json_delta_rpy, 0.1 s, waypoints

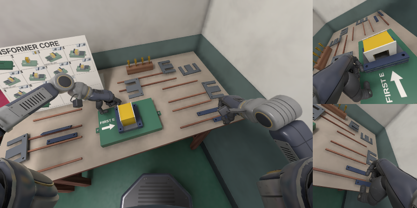R 383 -271 113, 0 0 -100, 100 0 0, 16, tips 17 25 107, 17 69 108, 6 43 74, -10 40 66, -22 39 59. L 450 218 40, -18 -11 -98, -50 86 -1, 16, tips 17 -25 106, 17 -69 108, 6 -43 74, -10 -41 66, -22 -39 59. Base. Head 0 55. Camera 105 0 592, 57 0 -82, 0 -100 0

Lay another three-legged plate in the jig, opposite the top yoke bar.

{"right": {"position": {"x": 3.3, "y": 5.8, "z": 1.0}, "rotation": {"roll": -0.2, "pitch": 0.1, "yaw": 0.3}, "grip": 0.24, "thumb": {"thumb_x": -1.5, "thumb_y": -5.9, "thumb_z": 0.0}, "index": {"index_x": -1.0, "index_y": 5.9, "index_z": 0.0}, "middle": {"middle_x": 0.0, "middle_y": 0.0, "middle_z": 0.1}, "ring": {"ring_x": 0.0, "ring_y": 0.0, "ring_z": 0.1}, "little": {"little_x": 0.5, "little_y": -0.1, "little_z": -1.0}}, "left": {"position": {"x": -0.5, "y": 1.7, "z": 3.7}, "rotation": {"roll": 0.4, "pitch": -0.2, "yaw": 1.6}, "grip": 0.18, "thumb": {"thumb_x": -0.7, "thumb_y": 0.9, "thumb_z": 0.5}, "index": {"index_x": -0.4, "index_y": -0.4, "index_z": -0.1}, "middle": {"middle_x": -0.7, "middle_y": -0.4, "middle_z": -0.2}, "ring": {"ring_x": 0.0, "ring_y": 0.0, "ring_z": 0.1}, "little": {"little_x": 0.4, "little_y": -0.1, "little_z": -0.6}}, "base": {"forward": 0.2, "left": 0.1, "turn_left": 0.0}, "head": {"pan": 0.0, "tilt": -0.2}}
